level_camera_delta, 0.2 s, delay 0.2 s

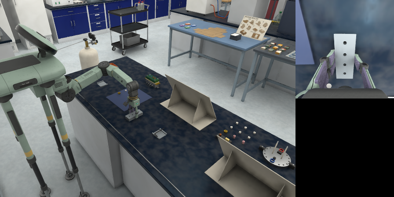R -106 1004 1269, 0 100 0, 64 0 -77, 49. Base. Camera 1027, 0 56 83, 100 0 0

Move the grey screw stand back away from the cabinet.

R500501500500500500516 B500500500
